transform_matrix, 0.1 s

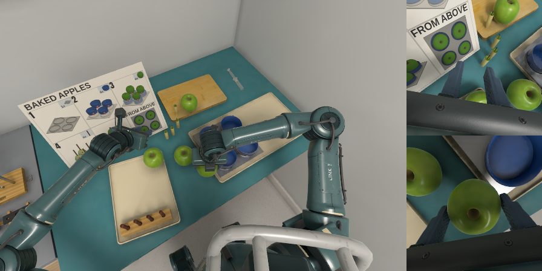R 405 -80 88, 10 -2 -100, -33 -94 -2, 78. L 595 95 148, 54 -47 -70, -66 -75 0, 32. Base. Camera 161 54 774, 46 -21 -86, -39 -92 2
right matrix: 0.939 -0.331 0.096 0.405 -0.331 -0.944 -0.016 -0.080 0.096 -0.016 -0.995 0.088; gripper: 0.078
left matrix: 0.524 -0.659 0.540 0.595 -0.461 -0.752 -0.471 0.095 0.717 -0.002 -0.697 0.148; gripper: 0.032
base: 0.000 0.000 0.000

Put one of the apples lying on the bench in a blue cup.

right matrix: 0.990 -0.100 0.096 0.417 -0.101 -0.995 0.006 -0.131 0.095 -0.015 -0.995 0.103; gripper: 0.072
left matrix: 0.524 -0.659 0.540 0.595 -0.462 -0.752 -0.471 0.094 0.716 -0.003 -0.698 0.148
